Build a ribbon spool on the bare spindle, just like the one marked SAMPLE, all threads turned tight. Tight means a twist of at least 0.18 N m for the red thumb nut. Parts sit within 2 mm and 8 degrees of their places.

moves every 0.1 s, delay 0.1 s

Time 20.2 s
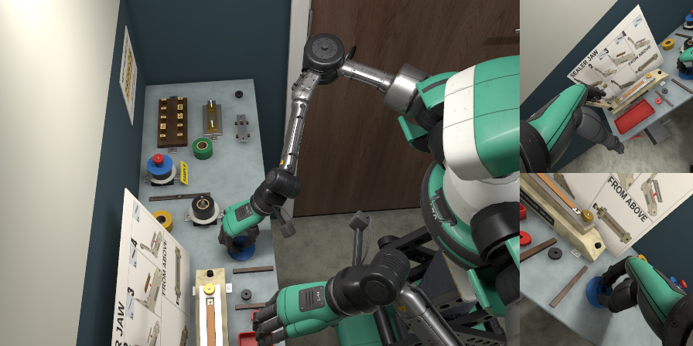C553 R486771402500600500403500475017t515528625i525559626m506560625r490540563l479539558e535701489 L512703330500600500600500499096t515512623i521394624m504394625r487393622l472396602e594694279

R499462501500496500500r500500497l501500497e506481506
R498453502500494500500
R494452507500491500500t502517495i497490497m499493497r500500497l500500498
R488457513500487500500t502516496l500500498
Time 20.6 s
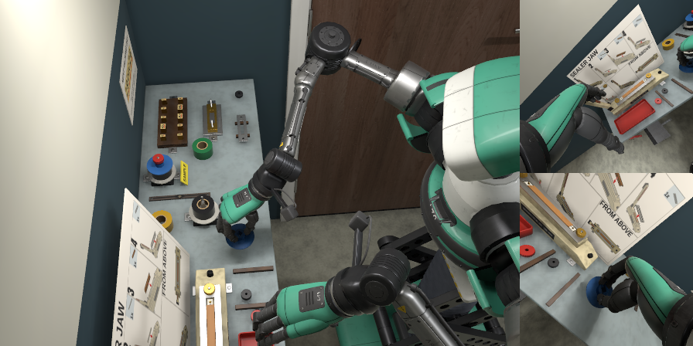C553 R486758403500600500405500470017t515528625i525558626m506560625r490540560l480539555e537695491 L512703330500600500600500499096t515512623i521394624m504394625r487393622l472396602e593695279

R482469519500484500500r500501497
R479480521500483500500l500501498
R478491523500483500500t503518495i498489496
R477496523500482500500t503521494i498488496m500492497r499501499
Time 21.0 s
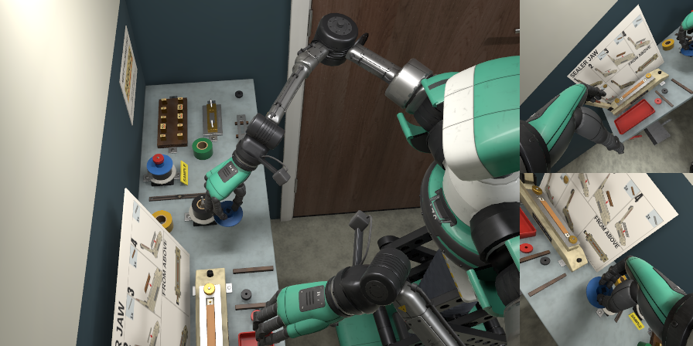C553 R478744410500600500414500448017t515528625i524559626m505559625r491541557l479540552e541694497 L512703330500600500600500499096t515512623i521394624m504394625r487393622l472396602e593695279

R477499524500482500500t503522493i498487495m500491496l500501499e503505506
R477499524500483500500r499502499e500506502
R478500524500483500500
R479501523500483501500l500501500
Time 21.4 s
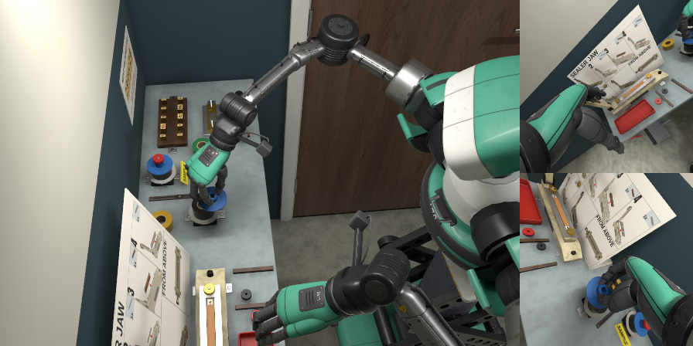C553 R469744420500600500429500429016t515528625i524558626m506559625r490542556l478541551e542696500 L512703330500600500600500499096t515512623i521394624m504394625r487393622l472396602e594694279

R483500518500487501500
R488499512500491500500
R494499506501495500500
Rt502516496i498490497m500494498
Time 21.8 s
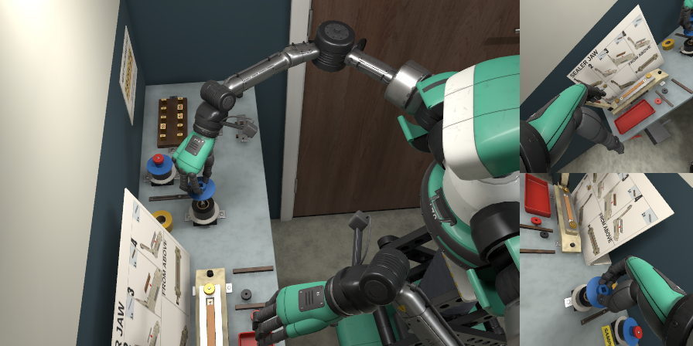C553 R462744427500600499442500418016t515528625i524558626m506559625r490543556l478542551e541700499 L512703330500600500600500499096t515512623i521394624m504394625r487393622l472396602e594694279

hold
hold
R499509500497501499500i497490496m500494497
R499519500495502498500
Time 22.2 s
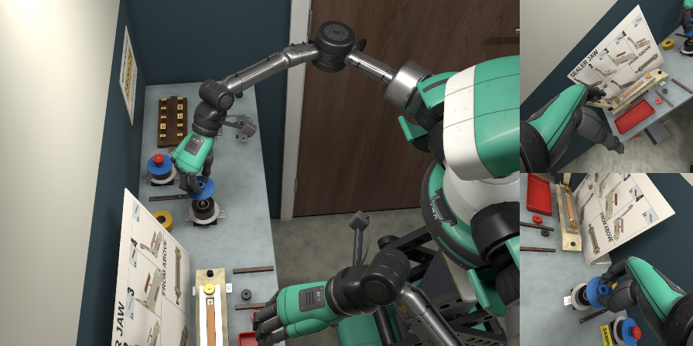C553 R462744427500600500443500418016t515528625i525558627m506559626r490543556l478542551e541700499 L512703330500600500600500499096t515512623i521394624m504394625r487393622l472396602e594694279

R499526500495502498500t503517495m500493497
R499524500m500494497
R500522500t502517495e499505500
R500518500
